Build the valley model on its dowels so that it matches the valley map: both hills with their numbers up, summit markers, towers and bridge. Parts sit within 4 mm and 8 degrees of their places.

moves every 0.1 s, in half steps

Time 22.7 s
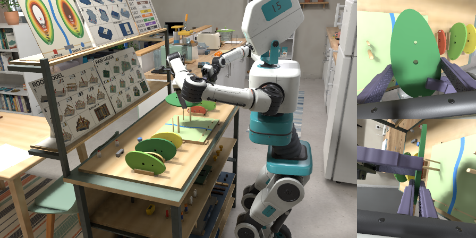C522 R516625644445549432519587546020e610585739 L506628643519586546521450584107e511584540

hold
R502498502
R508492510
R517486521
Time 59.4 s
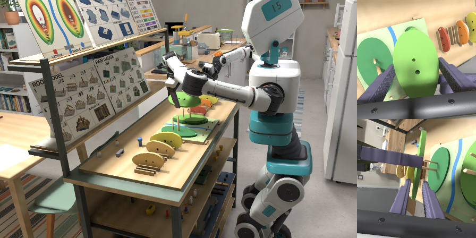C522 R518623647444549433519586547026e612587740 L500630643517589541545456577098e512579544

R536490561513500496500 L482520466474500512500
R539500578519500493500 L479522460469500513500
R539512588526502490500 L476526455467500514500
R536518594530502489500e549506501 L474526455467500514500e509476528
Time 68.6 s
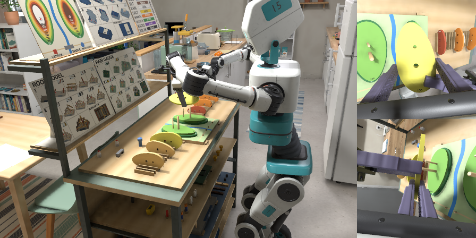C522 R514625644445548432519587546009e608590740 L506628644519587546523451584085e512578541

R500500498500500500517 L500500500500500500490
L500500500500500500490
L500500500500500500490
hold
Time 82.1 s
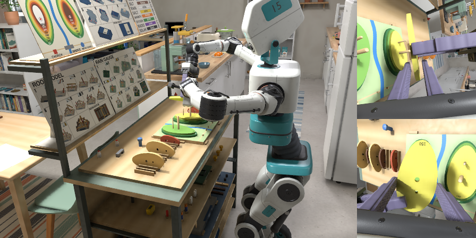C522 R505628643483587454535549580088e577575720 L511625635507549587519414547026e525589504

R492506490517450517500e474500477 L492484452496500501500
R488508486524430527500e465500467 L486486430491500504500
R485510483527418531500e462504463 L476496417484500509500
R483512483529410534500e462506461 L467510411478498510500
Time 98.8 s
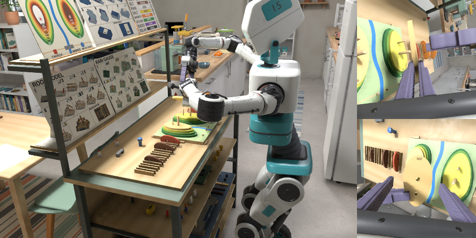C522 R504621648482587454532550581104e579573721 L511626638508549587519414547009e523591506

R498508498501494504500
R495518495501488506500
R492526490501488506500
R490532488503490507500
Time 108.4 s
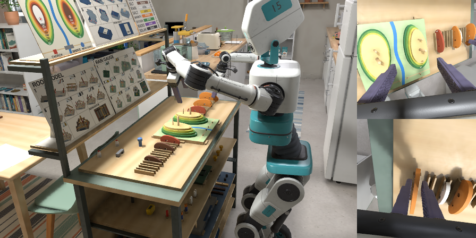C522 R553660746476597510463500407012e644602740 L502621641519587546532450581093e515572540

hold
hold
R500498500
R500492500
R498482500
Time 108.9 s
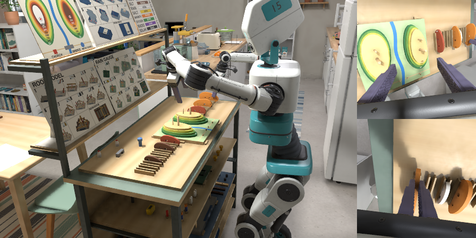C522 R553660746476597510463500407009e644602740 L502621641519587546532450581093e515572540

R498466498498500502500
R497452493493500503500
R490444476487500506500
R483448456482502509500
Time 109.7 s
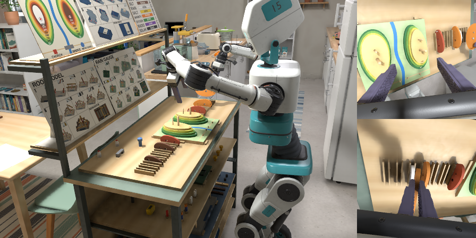C522 R545643727465593489463476410009e641601741 L501621641519587546532450581093e515572540

R464480404476500512500
R462482404474500512500e484492501
R462482404474500512500e482490501
R462480404476500512500e480490500
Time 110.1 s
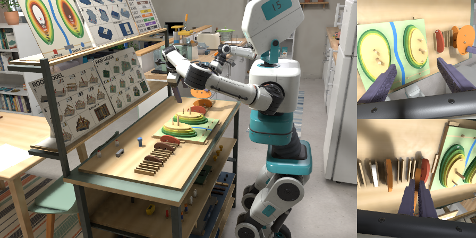C522 R537638705457586472466456417009e636599741 L502621641519587546532450581093e515572540

R464480404476498512500
R464480406476498512500
R462480404474500510500
R462480404474500510500
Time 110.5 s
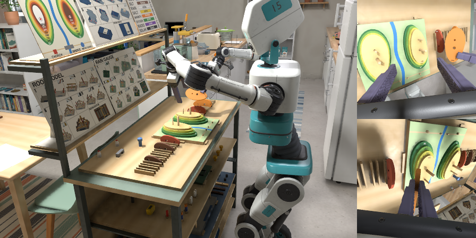C522 R529634683451576457470439427009e629597742 L502621641519587546532450581093e515572540

R462480406476498510500
R462480406476498510500
R462480404474498510500e448492497
R464480406474498510500e446494494
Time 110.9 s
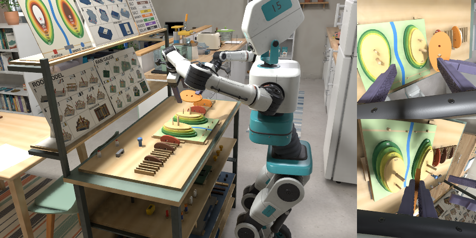C522 R520630662448563442475424440009e618596742 L501621641519587546532450581093e515572540

R465480412476498510500e445498492
R469484421480500509500e447498490
R478490443484500507500e463502493
R486492465489500504500e478500496
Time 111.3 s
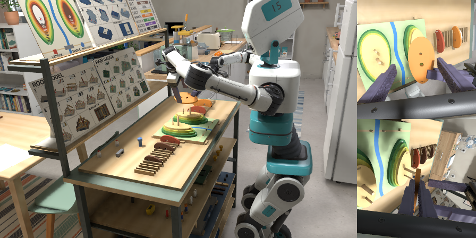C522 R514626645445550433480415452009e607596740 L501621641519587546532450581093e515572540

R492496486495500503500e490502498
R498498498e498504500
hold
R500500500
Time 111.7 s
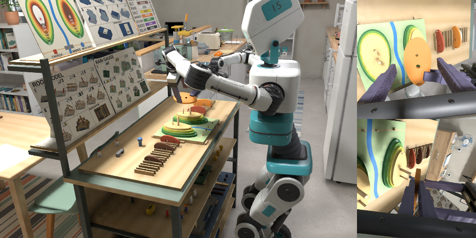C522 R513626643444548432481413454009e605596740 L501621641519587546532450581093e515572540

L500502500502500502500
L501506506501506504500
L500512512503512507500
L501522518503512507500
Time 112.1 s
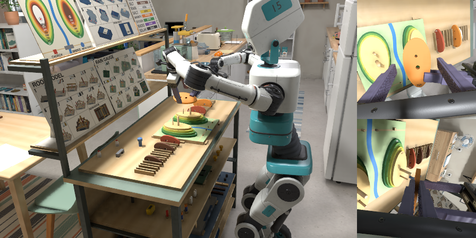C522 R513626643444548432481413454009e605596740 L502622642518587546538450578093e514573541

L502528521503510507500
R500500500 L505522515503506505500
L504516509502502502500
hold
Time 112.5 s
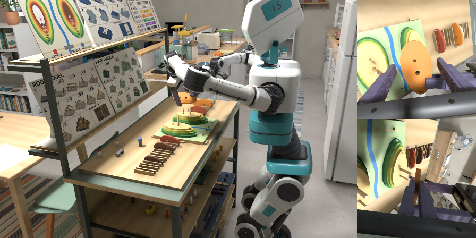C522 R513626643444548432481413454009e605596740 L502627645518587547543450575093e513575542

hold
L500500500500500500460
L500500500500500500460
L500500500500500500460
hold
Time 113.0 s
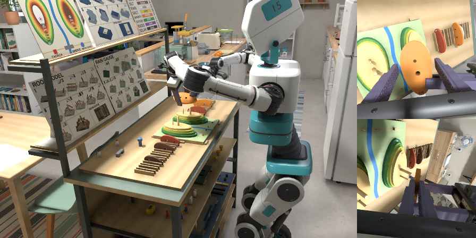C522 R513626643444548432481413454009e605596740 L502628645518587547543450575072e513576542

L500500500500500500460
L500500500500500500490
R500500500500500500517 L500500500500500500490
L500500500500500500490
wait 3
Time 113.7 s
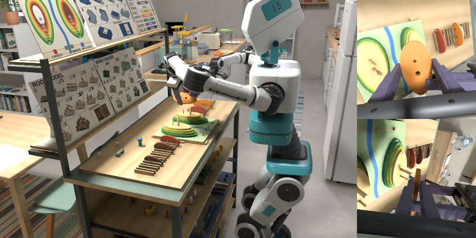C522 R513626643444548432481413454025e605596740 L502628645518587547543450575068e513576542

hold
R502500502
R508494510 L495502495496500501500
R517490521502500498500 L490508486489500504500
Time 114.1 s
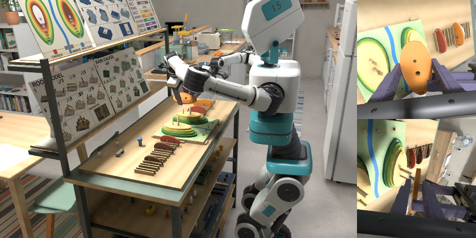C522 R514625644444548432481413454026e606596740 L502628645517587546543452576068e513575543

R525490541507500497500 L484514475481498507500
R533494557513500496500 L477520467474498510500
R534508571521502494500 L475524461470498511500
R535520579530502489500 L471526456465496512500
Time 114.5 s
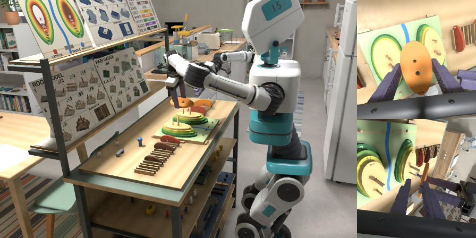C522 R520625656445557438478419445026e617597742 L497632638511595529545469584068e514572547

R532526581535502488500e533488500 L471528456465496514500e512476537
R532530583535502488500e526488501 L473528459467498514500e510482534
R532532583535502486500e520494500 L478526466474498512500e505490527
R532532583535500486500e514494501 L482524474481498507500e504496521
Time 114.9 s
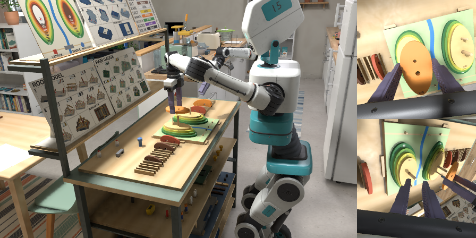C522 R528631674451575456471438427026e624595742 L492638629501600505544495589068e516569555

R530532583535500486500 L490518486489500504500
R532532583535502484500 L497512493
R532530583535500484500
R530530583535500484500
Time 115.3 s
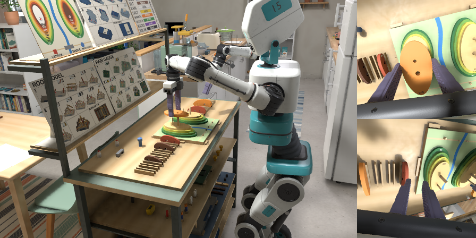C522 R535638692460589478465463414026e626595742 L490641627499600500544500590068e516569556

R532530583533500484500
R532532583534500482500
R527532574531500483500
R520532560525500486500
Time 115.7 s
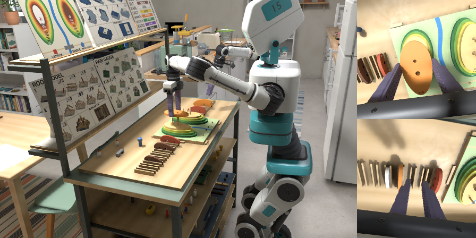C522 R542645710472596501463490408026e627596742 L490641627500600500545500590068e516569556

R513528543518500491500
R506522525511500496500
R502512511
R500504502
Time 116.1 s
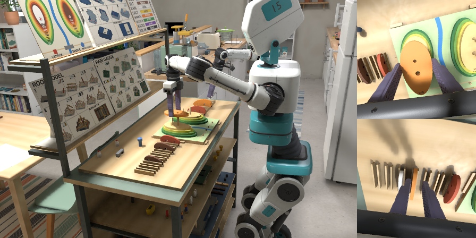C522 R543650717476597509463500407026e627596742 L490641627500600500545500590068e516569556

hold
hold
R500500500
hold
L500502502498500500500
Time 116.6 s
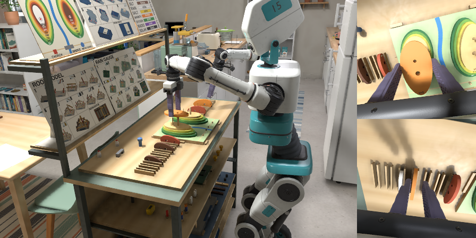C522 R543650717476597509463500407026e627596742 L490641627500600500545500590068e516569556

hold
R500502502 L500508500
R500504502 L500514498
R499512504500500498500 L500518500
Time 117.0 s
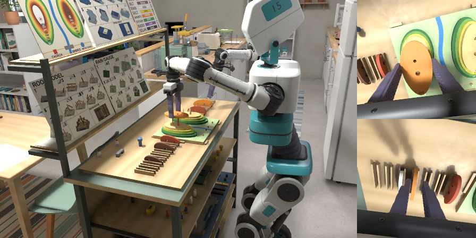C522 R543650717476597509463500407026e627597742 L490644627500600500544500590068e516570557

R499522506 L500520500
R495528505e500500500 L500526500
R493530505e500498500 L500532500
R491528504 L500540500
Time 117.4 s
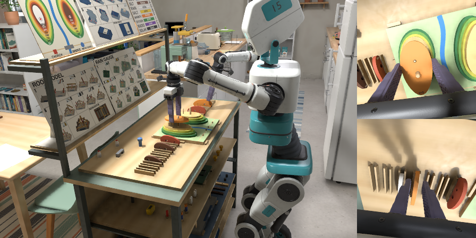C522 R542657718477597509463500407026e627597742 L490650627500600500545501590068e515572557

R493526503 L500546500
R496518501 L500534500
R498510500 L500518500
L500506500
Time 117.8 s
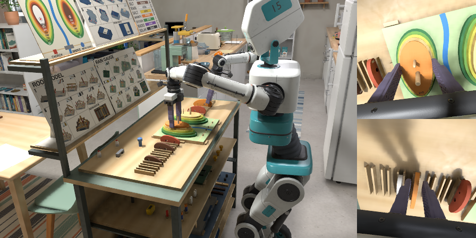C522 R541660719477597509463500407026e626598742 L490656627500600500544501590068e513575557

hold
hold
R500500500500500500474 L500502500500500498516
hold
hold
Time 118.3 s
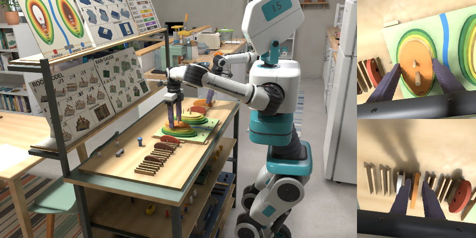C522 R541660719476597509463500407026e626598742 L490657627500600500544500590082e513575557

hold
hold
hold
L500498500
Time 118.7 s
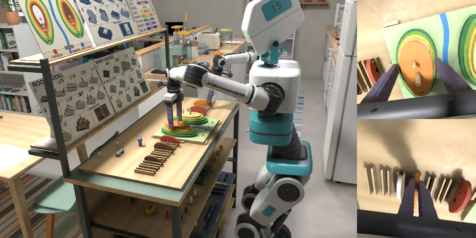C522 R541660719477597509463500407009e626598742 L490657627500600500544500590084e513576557

R500492500 L502488500
R498482500 L503474505502500498500
R498466498495500503500 L508456510511498496500
R497450493491500506500 L513440517518496493500
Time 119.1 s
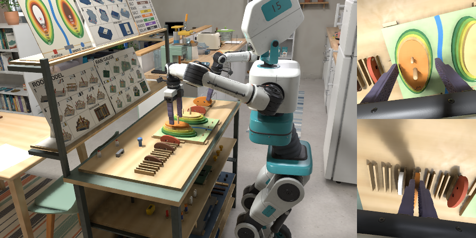C522 R541653718474596506463496407009e628597742 L492647629503600507543492590084e514573553

R490442474484500509500 L520432524524496490500e506482467
R483446456478500510500 L525428531531496487500e505486460
R475456435471500513500 L527426533533494486500e503494458
R468466417469500515500 L527428531531494483509
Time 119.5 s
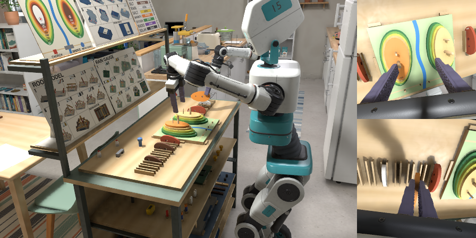C522 R537644707466594490463477410009e628596742 L497633635511595528538470587084e515571547

R466472408469500517500 L523434531529496485500
R464474404469500517500 L519444528527496487500
R464474406467500514500 L517460519520498491500
R464474406467500514500e480494498 L510476510511498494500
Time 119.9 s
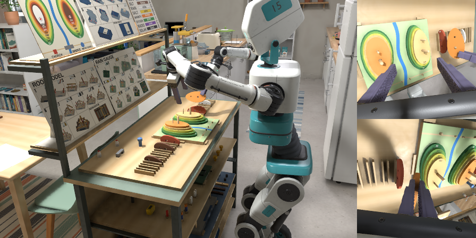C522 R529638686456584468467452419009e624596742 L501622640518588545533452581093e515572541

R464474404467500514500 L505490505
R464474404467500512500 L500498502502500498500
R464474406465498512500
R464474406465498512500
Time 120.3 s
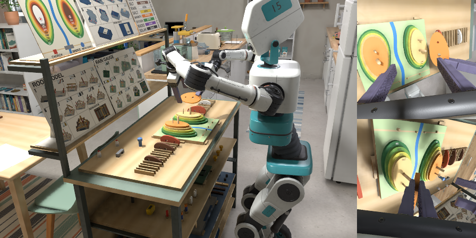C522 R521632664449569448473430433009e617595742 L502621641519587546532450581093e515573540

R464474406467498512500e462502497
R465476410467498512500e458504495
R471480426472498509500e461504493
R480484444480500509500 L500500500
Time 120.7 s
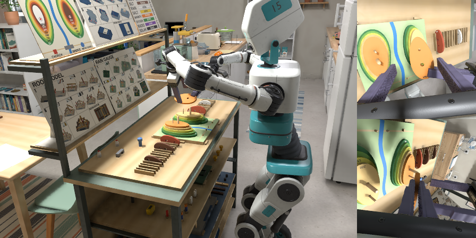C522 R514627646446552434479416450009e608596740 L502621641519587546532450581093e515573540

R488490467489500506500
R495496485
R497500495498500500500
hold
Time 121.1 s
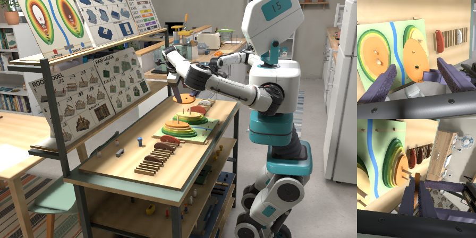C522 R513626643445549432481414454009e605596740 L502621641519587546532450581093e515573540

hold
hold
L506508501498496498500
L511518504499490496500
L515526509499490494500
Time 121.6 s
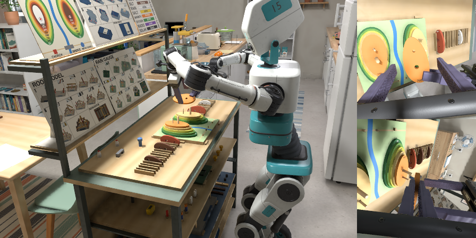C522 R513626643445549432481414453009e605596740 L503623641518587546528450582093e515573540

L514530511499492494500
L510526510e499500504
L505516507
hold
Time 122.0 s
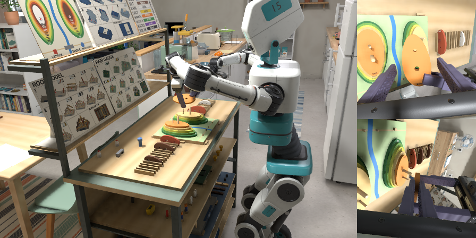C522 R513626643445549432481414453009e605596740 L505628643519586546524450583093e514574540

hold
L500500500500500500460
L500500500500500500460
L500500500500500500460
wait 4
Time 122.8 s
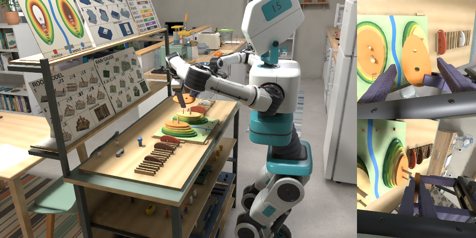C522 R513626643445549432481414453009e605596740 L505628643519586546524450583085e514574540

L500500500500500500460
L500500500500500500460
L500500500500500500490
R500500500500500502517 L500500500500500500490
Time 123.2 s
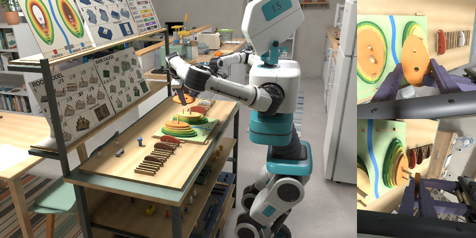C522 R513626643445549432481414453009e605596740 L505628644519586547524450583062e514574540

L500500500500500500490
R500498500500500500500
hold
R500500500
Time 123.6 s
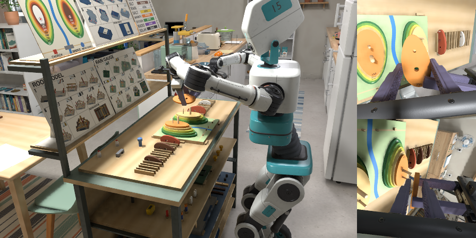C522 R513626643445549432481414453026e605596740 L505628644519586547524450583062e514574540

hold
R502500502
R508494510
R517490519 L500500500498500500500
R525490533506502499500 L503504507495500503500
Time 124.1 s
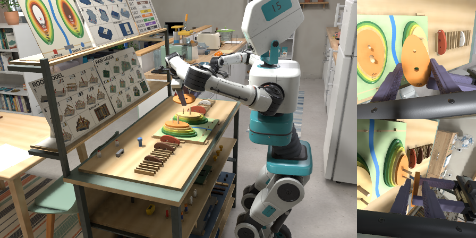C522 R515625645445549432481414453026e608597741 L505628643519587546524450583062e514574541

R529494544514502499500 L503508515491500506500
R528508550523504496500 L508516526482502509500
R523522551531504495500 L510524536474502512500
R519530552534506494500 L508530544469502513500
